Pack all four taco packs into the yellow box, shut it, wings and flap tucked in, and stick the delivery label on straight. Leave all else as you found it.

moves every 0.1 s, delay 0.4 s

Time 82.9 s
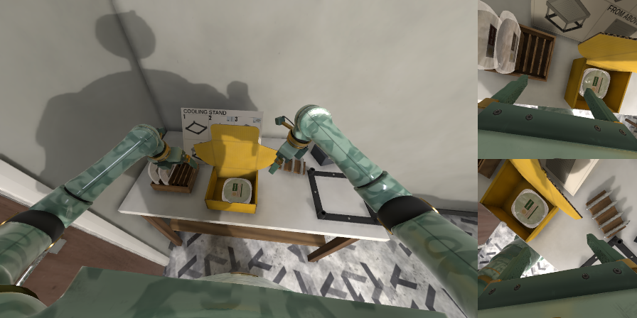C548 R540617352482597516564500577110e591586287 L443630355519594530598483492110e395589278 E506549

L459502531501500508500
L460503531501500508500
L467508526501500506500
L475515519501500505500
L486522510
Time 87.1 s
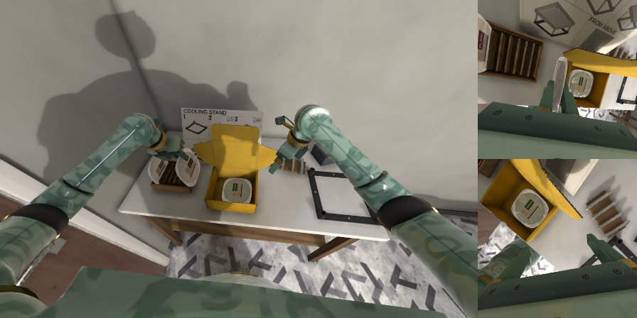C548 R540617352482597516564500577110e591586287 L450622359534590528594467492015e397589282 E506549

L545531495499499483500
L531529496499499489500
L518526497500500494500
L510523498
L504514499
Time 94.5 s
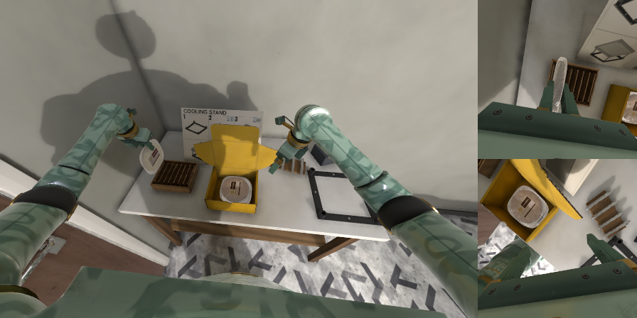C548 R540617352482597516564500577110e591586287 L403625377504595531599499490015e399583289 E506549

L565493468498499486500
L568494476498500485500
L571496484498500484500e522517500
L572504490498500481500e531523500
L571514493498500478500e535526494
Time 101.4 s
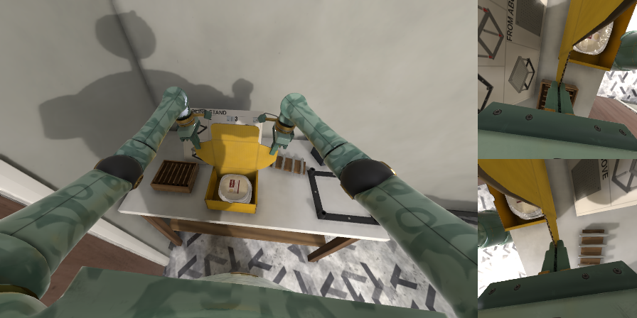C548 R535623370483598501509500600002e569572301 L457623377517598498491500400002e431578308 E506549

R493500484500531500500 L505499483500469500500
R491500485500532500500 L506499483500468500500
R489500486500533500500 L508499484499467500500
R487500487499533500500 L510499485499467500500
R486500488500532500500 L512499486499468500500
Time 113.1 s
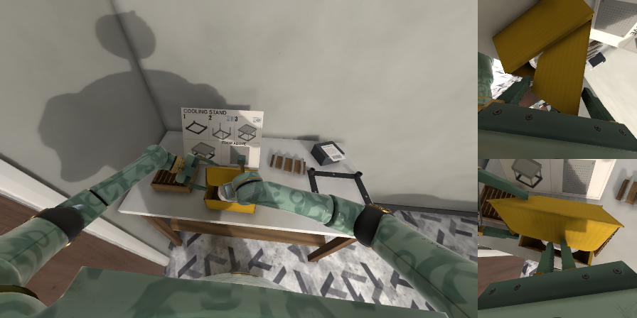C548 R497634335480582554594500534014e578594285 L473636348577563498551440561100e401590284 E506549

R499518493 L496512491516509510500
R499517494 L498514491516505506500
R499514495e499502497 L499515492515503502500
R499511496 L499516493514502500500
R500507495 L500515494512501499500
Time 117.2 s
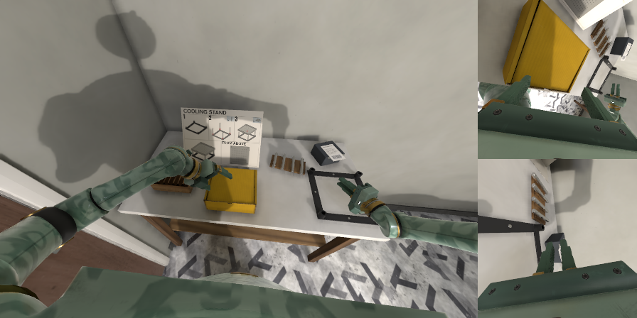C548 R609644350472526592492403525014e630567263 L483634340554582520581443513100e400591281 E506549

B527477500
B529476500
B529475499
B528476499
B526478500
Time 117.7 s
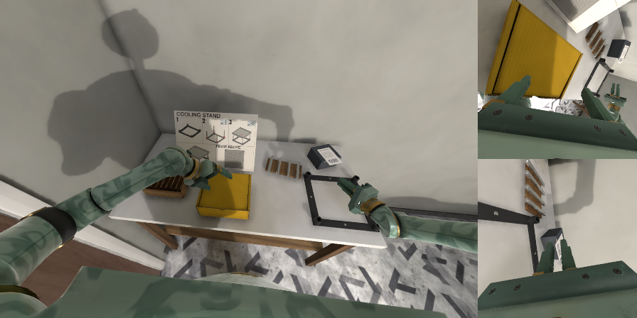C548 R609644350472526592493403525014e630567264 L482634340554582520581443513100e401591282 E506549

B523480500
B518484500
B513488500
B508493500
hold
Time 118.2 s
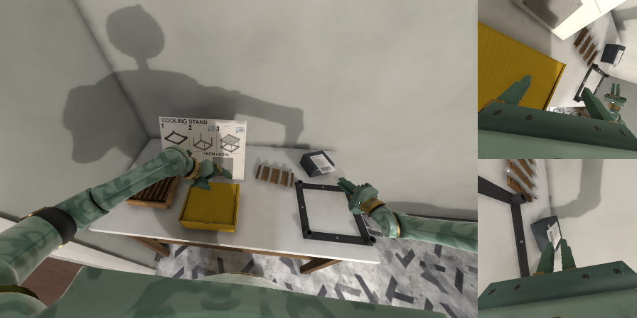C548 R609644350472526592493403525014e628567263 L482634340554582520581443513100e399591280 E506549

hold
hold
hold
hold
hold
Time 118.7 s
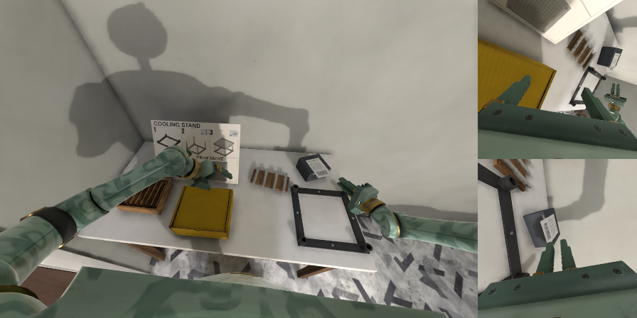C548 R609644350472526592493403525014e629567263 L482634340554582520581443513100e399591280 E506549

hold
R496508509500500500516
R493518519500501500500
R491525526
R491526528
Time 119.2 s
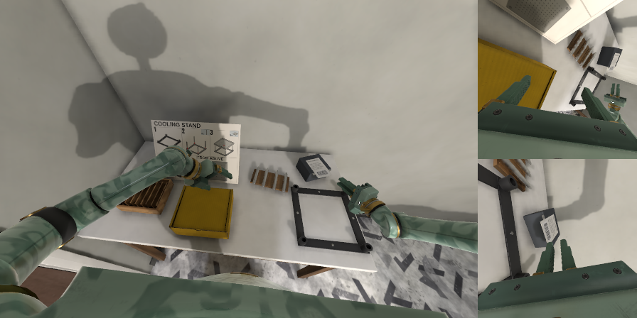C548 R609644350472526592493403525014e629567263 L482634340554582520581443513100e399591280 E506549

R491520527
R492513523
R494508520
R496506518
R498503511500501499500
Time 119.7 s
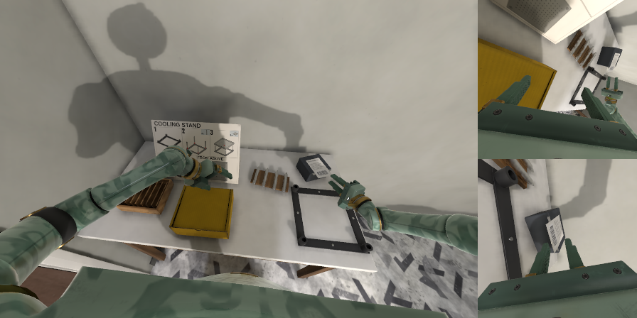C548 R605654361472526592493403525030e616579272 L482634340554582520581443513100e399591280 E506549

R499501504
R500499500500501500500
hold
hold
R500500500500500500470
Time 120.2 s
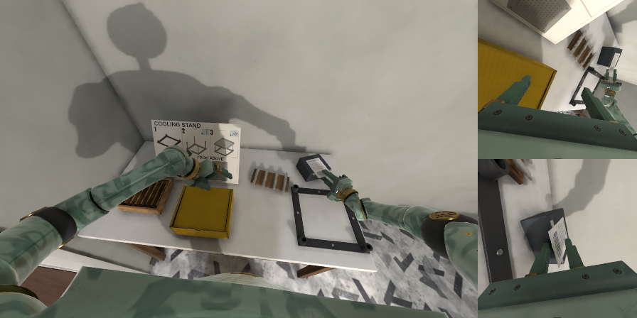C548 R602657369473526593492403525030e607585277 L483634340554582520581443513100e399591280 E506549

hold
hold
hold
hold
hold
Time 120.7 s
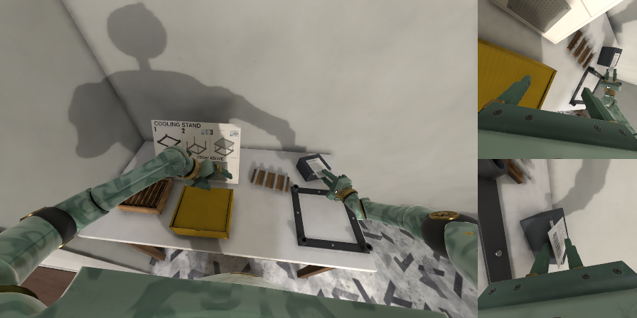C548 R602657369473526593493403525003e608584277 L483634340554582520581443513100e399591280 E506549

R500502500
R500493500
R500483500
R501473498
R501470494
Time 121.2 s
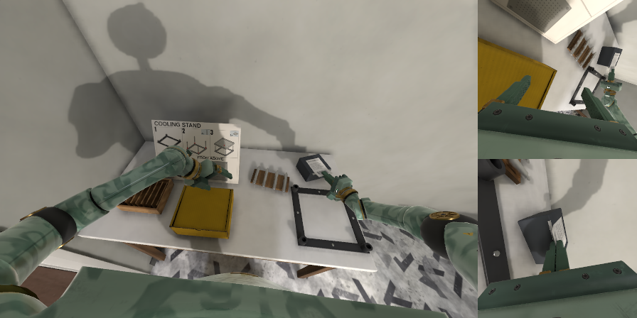C548 R602656370473525593493403524000e608585277 L483634340554582520581443513100e399592281 E506549

R502466490500501500500e528468489
R503465487
R503470488
R502479490
R501488495
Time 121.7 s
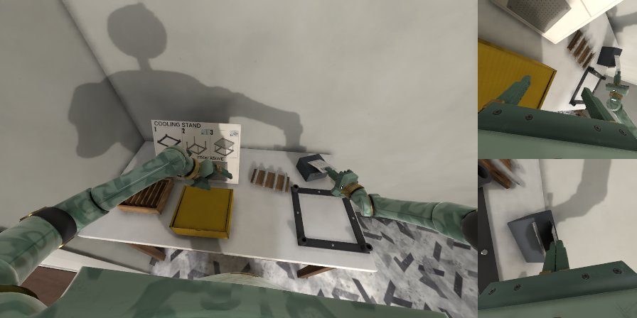C548 R603646368474526593493403525000e617575275 L483634340554582520581443513100e399591281 E506549

hold
R500499500
hold
hold
B497503500
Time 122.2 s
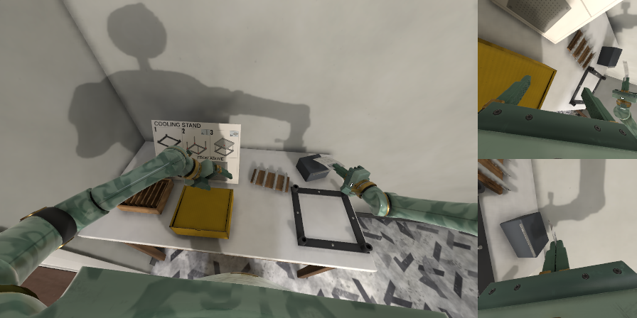C548 R604635364474526593493403525000e627564268 L483634340554582520581443513100e399592281 E506549

B490509500
B483516500
B477522500
B471527500
B467531500
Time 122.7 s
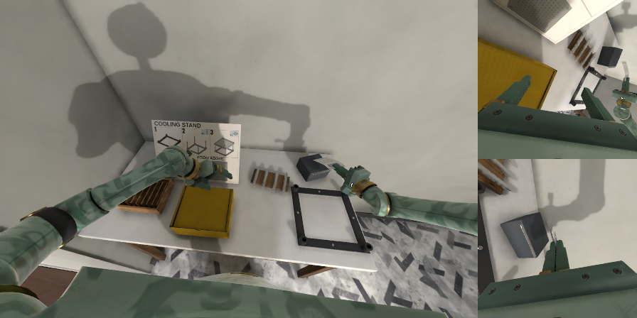C548 R604636363474526593493403525000e627564268 L482634340554582520581443513100e399591280 E506549

B465533500
B463534500
B463534500
B465533499
B469529499
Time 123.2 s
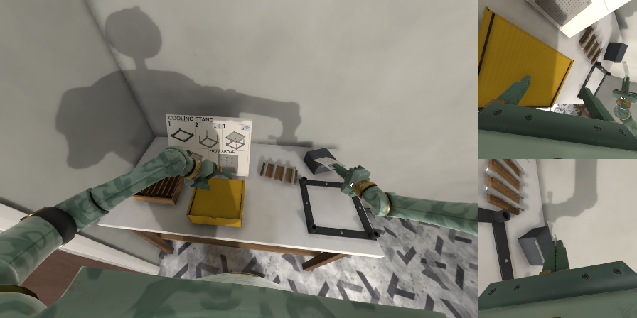C548 R604635364474526593493403525000e627564268 L482634340554582520581443513100e399592280 E506549

B474525500
B480519500
B487513500
B494506500
hold
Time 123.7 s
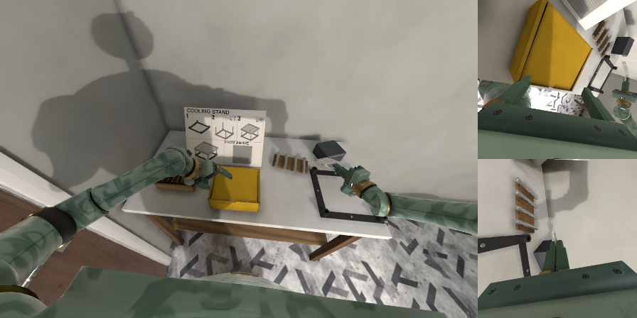C548 R604635364474526593493403525000e629564270 L483634340554582520581443513100e401592282 E506549

hold
hold
hold
R485499498500501500500 L502500504501500500460
R470499497500503500500 L505500509501501500460
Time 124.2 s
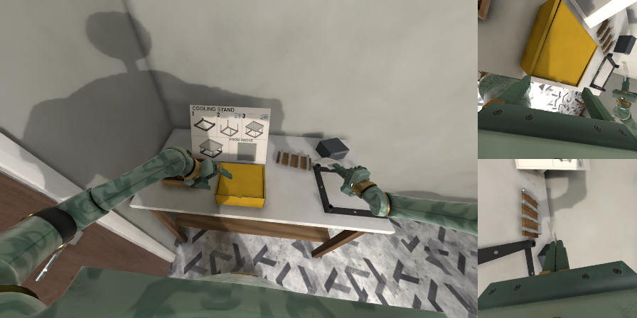C548 R604635363474526593493403525000e627564268 L482634340554582520581443513100e399592280 E506549

R454499496500505500500 L508501514502501500460
R444498494500506500500e491509509 L510500517502502500460
R438498493500506500500e485511516 L511501520503502500460
R437498494500506500500e481515518 L513501523503502500472
R437499494500506500500e476520518 L514501526504502500500
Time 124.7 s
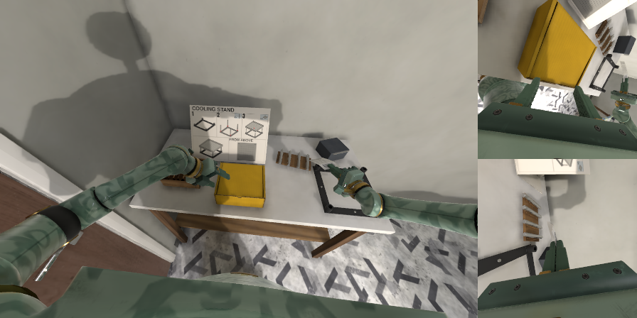C548 R593635362478526594494403525000e626565268 L484635344554581521581443511058e402592282 E506549

R438499493500506499500e472523518 L515501526504502500500
R437498493500506500500e467525518 L515501526504502500500
R437498493500506500500e462528517 L514501526504502500500
R437498494500506500500e457529515 L514501526504502500500
R437499494500506500500e452529512 L514501526504502500500
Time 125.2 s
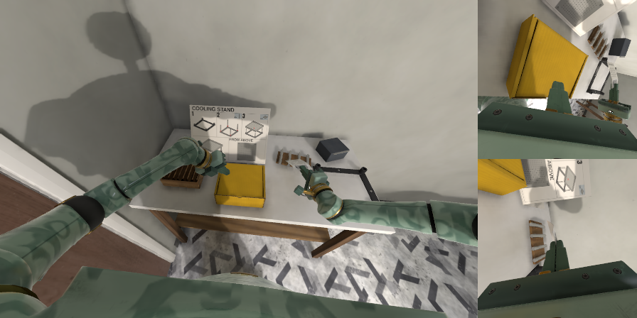C548 R564634359487526596497403526000e619572275 L490635355555580522582443505000e410593288 E506549

R437498493501506500500e447528509 L513500524504501500500
R438498492501506500500e444526506 L512500521503501500500
R440497493500506500500 L510500517503501500500
R444497494500505500500 L508500514
R456498495500504500500 L505500510502501500500
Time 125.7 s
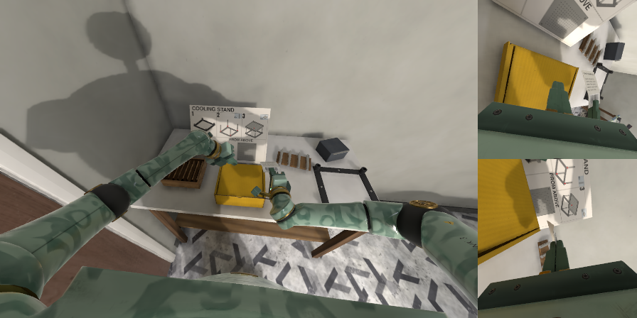C548 R531634356497526596499404526000e598586283 L498636368556579525582442499000e422592296 E506549

R470499496 L504499507
R485500497500501500500 L502499504
hold
L500500500
hold
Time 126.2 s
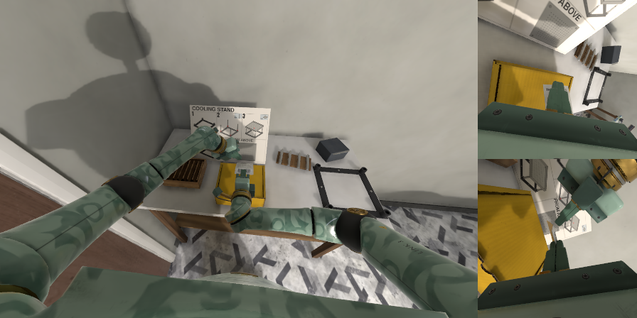C548 R503633352506526596501403526000e568597283 L502637376557578527582442495000e432589301 E506549

R500501500 L501501499
R500509500e497499501 L505504496
R500519499e494501499 L508509493
R500523498 L508514491
R500523496 L506517490
R500521495 L504517491
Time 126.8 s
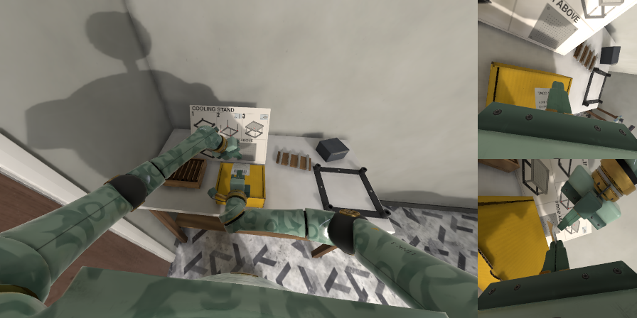C548 R502633352506526596501403526000e566598283 L502637377557578527582443495000e432589301 E506549

R499519494 L501518492
R500517494 L500516495
R500514494 L500515497
R500508496 L500513499
L500512500
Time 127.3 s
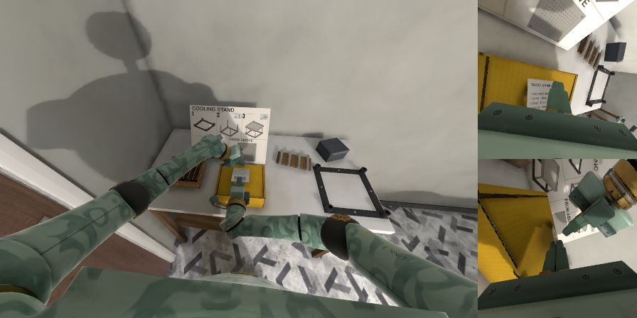C548 R502645351506526596501403526000e562600281 L506645373557578527582443495000e434592298 E506549

L500507500
hold
hold
R499500499500500500514
hold
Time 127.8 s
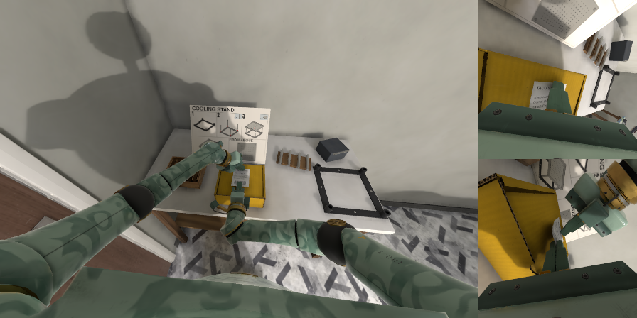C548 R502650349506526596501403526000e560601279 L506652372557578527581442495000e437594297 E506549

hold
hold
R500497494
R500493483
R499492475500496500500e516503496
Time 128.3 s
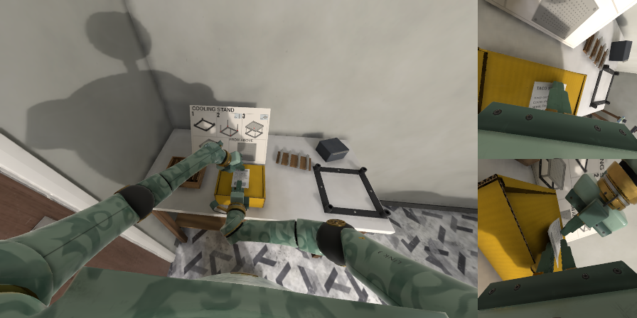C548 R502650349506526596501403526014e560601279 L506652372557578527581442495000e437594297 E506549

R499494474500490500500
R499497477500486500500
R500499480501484500500
R499502482501484500500
R498506483500484500500 L500502500
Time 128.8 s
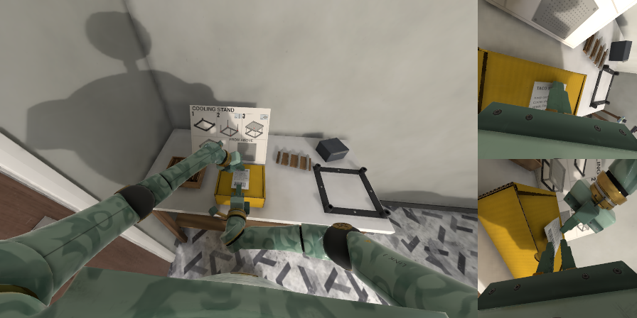C548 R501647341503526596500403526014e564603277 L506652372557578527581442495000e437594297 E506549

R496514489500487500500
R494525499e491500503
R494529507
R496524510
R500516507499500500500 L499502494
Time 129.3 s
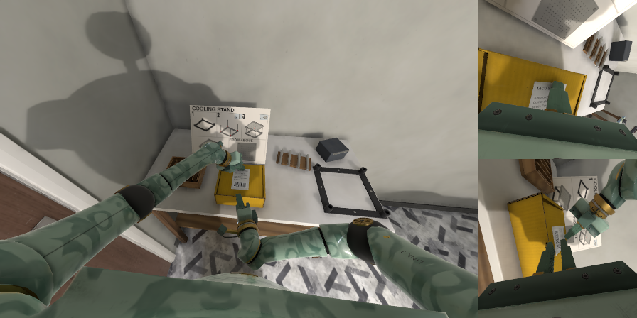C548 R500650331475526593493403525014e577599279 L506652372557578527582442495000e437594297 E506549

R501507503 L499502484
L498503475
L497503473
L498503472
L498503472
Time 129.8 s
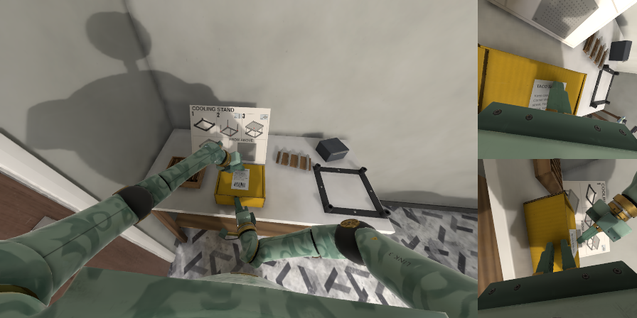C548 R498659334473525593493403524015e570601279 L505651371557578527582442495000e436595297 E506549

L498503471
L498503471
L498502473
L498502476499500500500
L499498482
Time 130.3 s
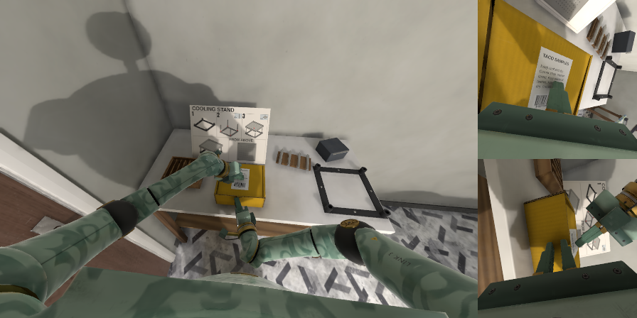C548 R498659334473525593493403524015e570601279 L504652356556578528582443494000e425601287 E506549

L500491491
L500485499
L500486501
L500490501
hold
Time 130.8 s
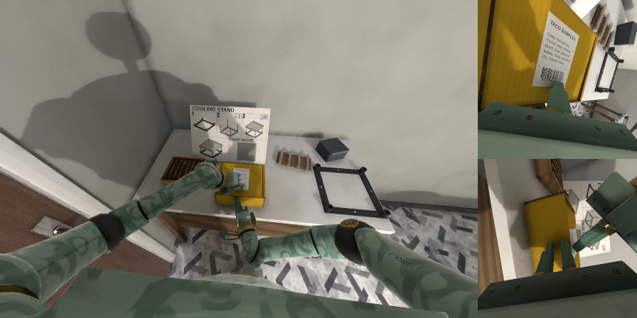C548 R499659334473525593493403524015e570601279 L504651345556578528582443495000e420603282 E506549

hold
hold
L500500500
R502501500499500500535 L500498500500500500540
R507495493 L498491502500500500540
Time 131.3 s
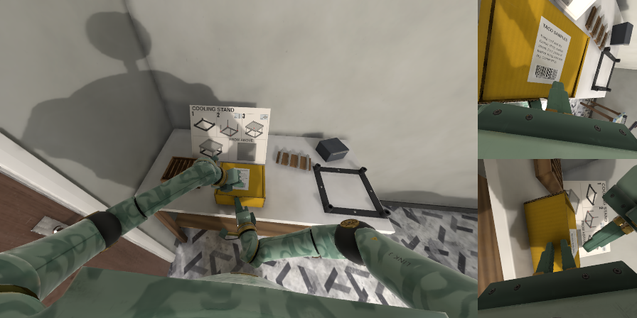C548 R499659334473525593493403524015e570601279 L504647346556578527582443495000e419602283 E506549

R513484485 L495482505500500500540
R524471484 L490473507500500500519
R533462489e545482504 L484467509
R538456494e548476505 L476467511
R538455495e548474502 L470470513
R537456496e545473498 L469474512
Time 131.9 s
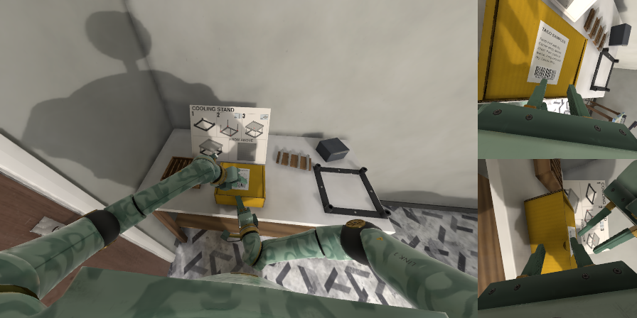C548 R502656329473526593493403525050e580600278 L502642346557578527582443495050e416599284 E506549

R534460496e539473496 L473477510
R527468497e530478496 L481483507
R518478498 L487489505
R509489499 L494495502
R503495500
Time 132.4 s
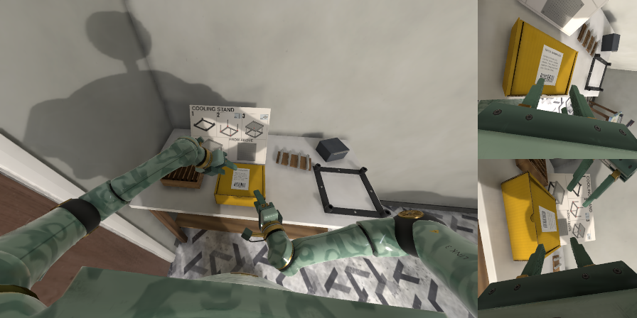C548 R521634326473527592492404525050e603586279 L489626352556578528582443495050e406591287 E506549

hold
L500500500
hold
hold
hold
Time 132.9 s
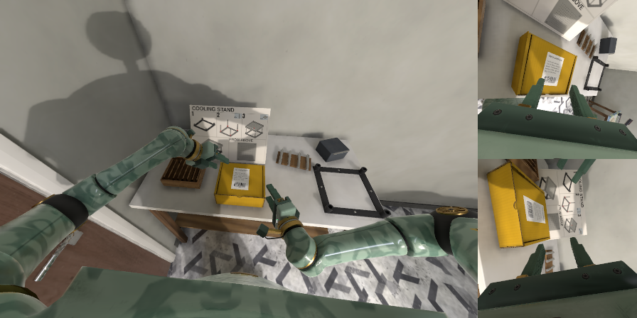C548 R528626326473526593492403525050e608582278 L484622354557578527582442495050e403589287 E506549

hold
hold
hold
hold
hold
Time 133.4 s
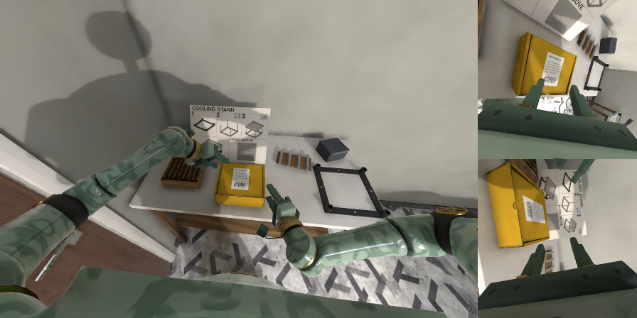C548 R528626326473526593493403525050e608582278 L484622354557578527582442495050e403589287 E506549

hold
hold
hold
hold
hold
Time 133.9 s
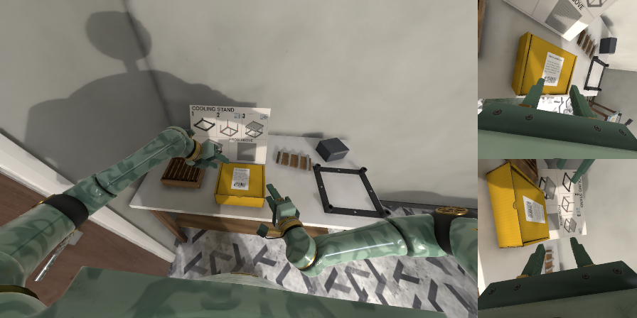C548 R528626326473526593493403525050e608582278 L484622354557578528582442495050e403589287 E506549

done
